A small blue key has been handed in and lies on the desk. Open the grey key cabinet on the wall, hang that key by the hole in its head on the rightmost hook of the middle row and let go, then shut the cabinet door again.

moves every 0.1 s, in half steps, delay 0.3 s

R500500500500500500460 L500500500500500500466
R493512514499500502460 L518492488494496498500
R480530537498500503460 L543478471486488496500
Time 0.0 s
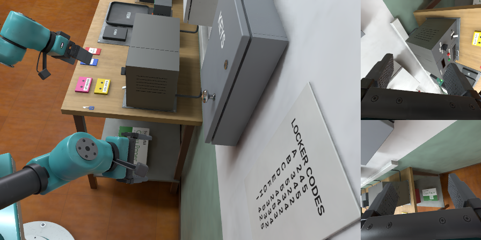C550 R498667351570559539498556417094 L440668441571566523434552554094

R469546558495500504460 L566468455479482496500
R463554567492500504466 L574464446476480493500
R462558573 L579462442472478491500
R460558572496498502500 L578462439468476491500
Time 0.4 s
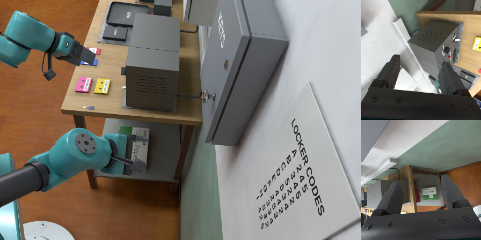C550 R495671357570561538497555417067 L446665437571567523432557546068

R463556571496498502500 L580464437466476490500
R464554570496498502500 L580466437464476489500
R465550563498498503500 L580466437461476486500
R471544555501496503500 L580466437459476485500
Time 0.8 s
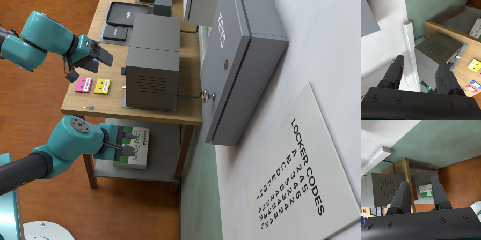C550 R486683372568564536496551414038 L463657424571567520430568519060

R475536546501496503500 L576470440458476487500
R479532539499496504500 L573472440458476487500
R485518526 L567474446458476487500
R495508511 L565476445457478489500
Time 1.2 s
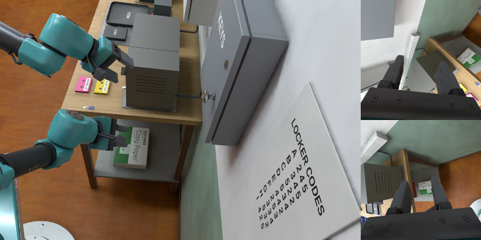C550 R479695387566566536497550414038 L483649408574566513437575479060

R499502502502500501500 L563478448457478489500
L560478453457478489500
L556480455456478490500
L551484459457478493500
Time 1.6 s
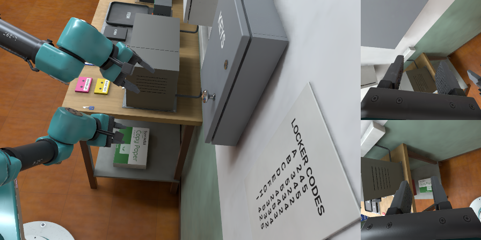C550 R477697390565567537497550414038 L497643396578563506450567446060

L549486463457480493500
L546486466457480493500
L541488470456478495500
L539490473457478496500
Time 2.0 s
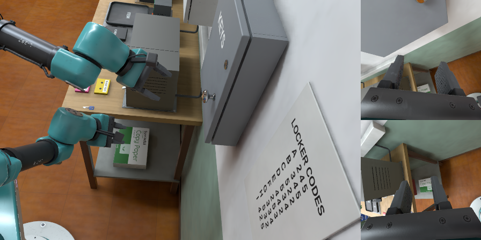C550 R477697390565567537497551414038 L509640387581559499465547419060

L533492479459480497500
L527494484465482499500
L527496489471484500500
L527498492477486499500
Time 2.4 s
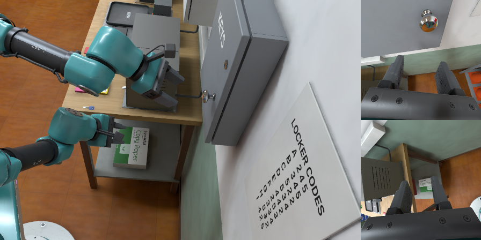C550 R477697390565567537497551414038 L517637381583556494481518404060

L519500493486492500500
L507498497
L502498501498500499500
hold
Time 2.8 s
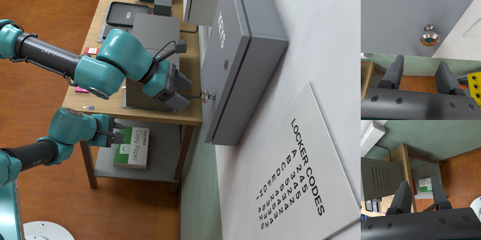C550 R477697390565567537497551414038 L522637379583555492491500400060

L500500500501500498494
L512500493
L532500488
L544500488
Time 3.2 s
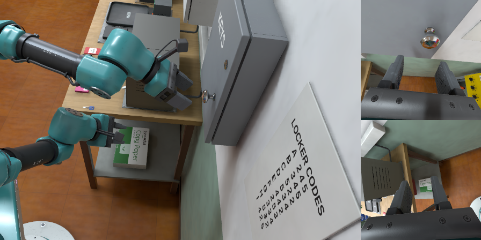C550 R477697390565567537497551414038 L523637379584554492491500400056

L542498491
L535498494
L528500494
L517500497500500500500
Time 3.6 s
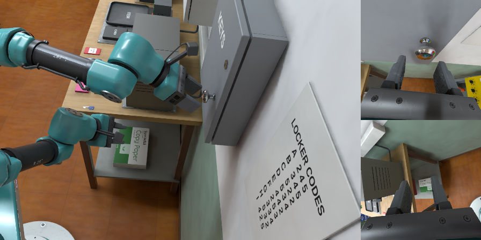C550 R477697390565567537497551414038 L529636377584554492491500400054

L507500500
hold
L500498500500500500460
L500500500500500500460
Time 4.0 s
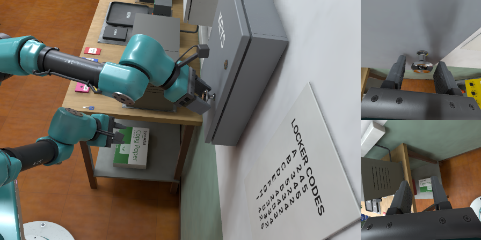C550 R477697390565567537497551414038 L535636376584554492491500400054

L500500500500500500460
L500500500500500500460
L500500500500500500465
hold
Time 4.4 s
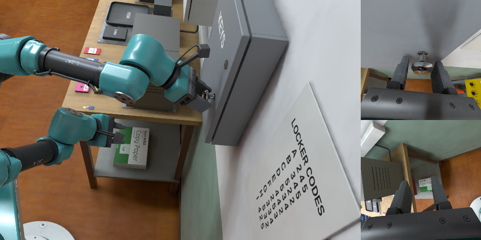C550 R477697390565567537497551414038 L535636376583555492491500400035

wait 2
R497504505498500499500 L496500502
R487520527488500492500 L482500502500506500500
R476540551479500488500 L462500506500512500500
R466552566474500485500 L442500512500518500500
R462556573471500486500 L426500518500524500500
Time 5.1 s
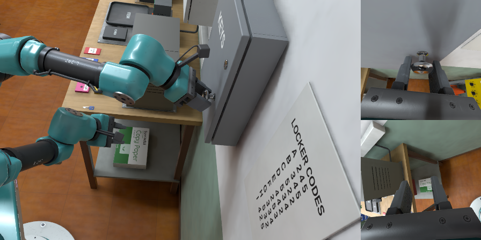C550 R476698391565567536497549413038 L534636376583555492490500401035

R460556579472498489500 L415500528500528500500
R459556581472496489500 L408500538499532502500
R458554578475496491500 L410500546499532502500
R458554578477498495500 L414502554499532502500
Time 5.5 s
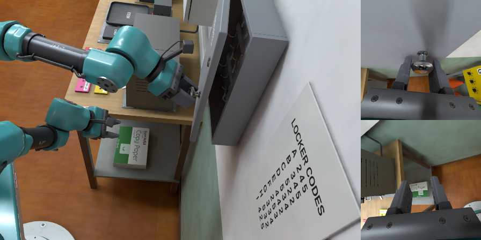C550 R470708404571566524501533406038 L523636378582554480476500403035

R458556578478500497500 L419502561501528503500
R457556580478500500500 L422502568502526501500
R454556580482500502500 L428502577500528500500
R454554580486500507500 L434502581500528500500
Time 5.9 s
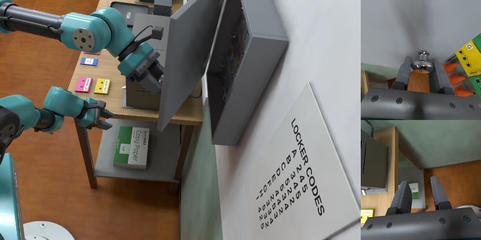C550 R461720422575565513505514401038 L504636387573554458450500413034

R454554580488502511500 L445502584502526501500
R453554582491504513500 L450502587502524501500
R453556582495504518500 L460502586502522501500
R454554580497504522500 L470502578502520501500
